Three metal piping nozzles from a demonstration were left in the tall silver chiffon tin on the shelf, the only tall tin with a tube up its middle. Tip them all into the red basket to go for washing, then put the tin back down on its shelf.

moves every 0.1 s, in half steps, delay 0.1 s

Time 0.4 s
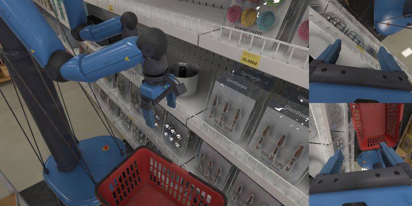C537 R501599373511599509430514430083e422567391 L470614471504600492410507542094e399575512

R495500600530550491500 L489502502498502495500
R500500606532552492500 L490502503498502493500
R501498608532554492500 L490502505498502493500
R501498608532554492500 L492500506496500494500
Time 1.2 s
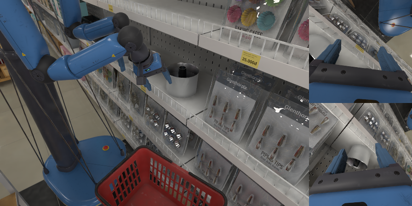C537 R500598419541585534409537517073e400574403 L466614474514598488411518543094e389574518

R497492594539556496500 L494498511498500493500
R495490589539556496500 L494498511498498493500
R494490585540556495500 L496496511498498493500
R495492583542554495500 L498494512499498491500
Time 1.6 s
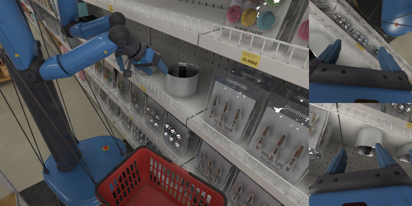C537 R499596440559573535428527564073e389575404 L465614476519597487412523542094e384573520

R494492578542550495500 L498494512499496491500
R492492573540544495500 L497494514498496493500
R493492565534534493500 L498496512498498495500
R493494552528526493500 L501496509498498495500
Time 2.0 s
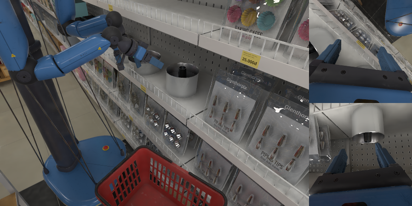C537 R498595456573560533455507589073e384576403 L465612479525596485413529539094e379572522

R495496532518516496500 L500498506
R498498512
hold
hold
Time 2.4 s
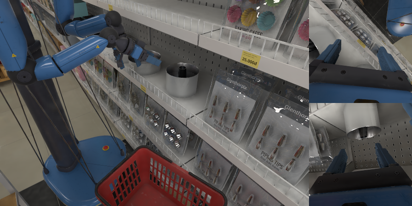C537 R497594460577556532461500592073e384576403 L464612480526595485413530539094e378571522

R500502500
R500512500e500512500 L500510500e499512502
R500526500e500528500 L500528500e499528502
R500538500e500538500 L500540500e499538502
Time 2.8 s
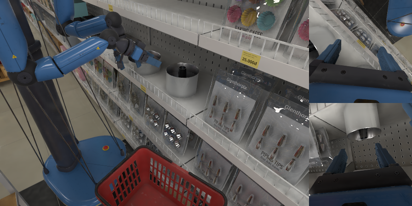C537 R497598460576556532461500592073e384578403 L465615480526595485413530539094e378574522

R500538500e500540500 L500538500e499540502
R500530500e502534501 L500528500e500534500
R500514500e502518501 L500514500e500518500
hold
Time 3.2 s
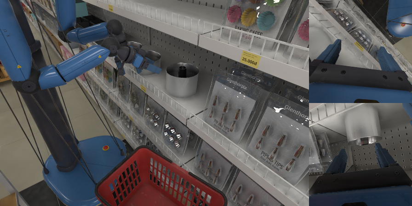C537 R497604460576556532461500592073e384585403 L465622480526595485413530539094e378581522

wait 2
R500500500
R502500501
R518504510
R535508520
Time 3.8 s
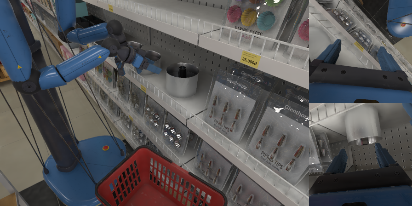C537 R498604461576556532461500592073e385585404 L465622480526595485413530539094e378581522

R554514529
R564520535
R572524537
R574526538
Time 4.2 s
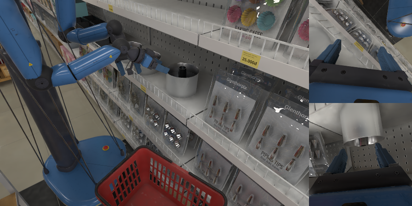C537 R510608468576556532461500592073e398584411 L465622480526595485413530539094e378581522

R572530535
R569532532
R559530526
R546526520500500500488
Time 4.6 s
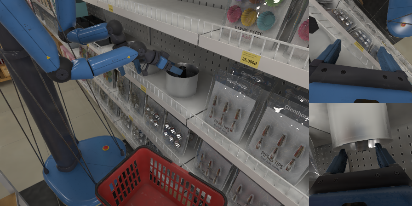C537 R527615475576556532461500592073e413580419 L465622480526595485413530539094e378581522

R533522514
R522516510
R511506506
R504500501
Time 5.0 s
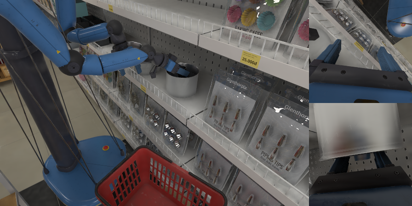C537 R533619479576556532461500592061e419577422 L465622480526595485413530539094e378581522

hold
R500500500500500500460
R500500500500500500460
R500500500500500500460
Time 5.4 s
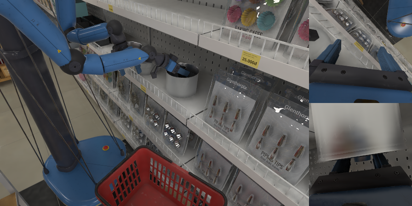C537 R534619479576556532461500592041e419577422 L465622480526595485413530539094e378581522

R498500499500500500490
R498500499500500500490
R500500500500500500490
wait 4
R493482496
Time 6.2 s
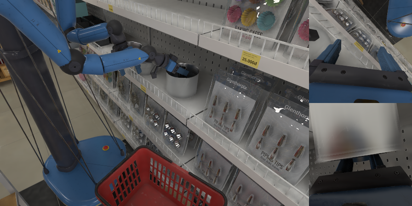C537 R533619479576556532461500592040e419577422 L465622480526595485413530539094e378581522

R487464489
R484454486
R477456486
R474458485498500499500
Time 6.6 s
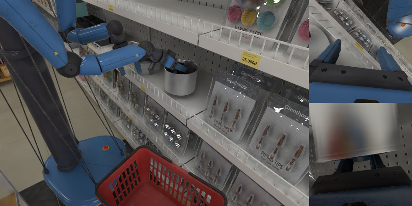C537 R530611476576556532461500592040e414579419 L465622480526595485413530539094e378581522

R470462481496500499500
R467464478494500498500
R462468476492502497500
R457470471491502497500
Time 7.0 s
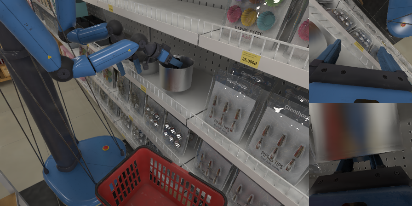C537 R522603471577557529461505592040e407582416 L465622480526595485413530539094e378581522

R455472464490502499500
R448476453488504498500
R443480438484506497500
R439486424480506497500
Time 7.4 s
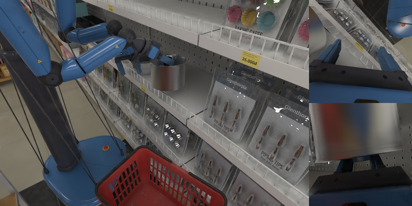C537 R510598460578559521464514592040e397584410 L465622480526595485413530539094e378581522

R439492412478508501500
R442502404478510501500
R445510401478510503500
R448520400475510504500
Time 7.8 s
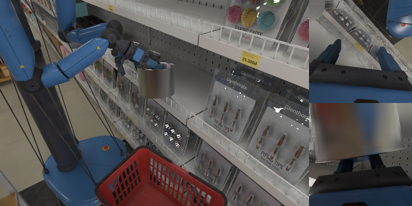C537 R497598440578562506470529591040e383585402 L465622480526595485413530539094e378581522

R452528399475510506500
R456538398474512508500
R461550402473512510500
R466560408471510511500
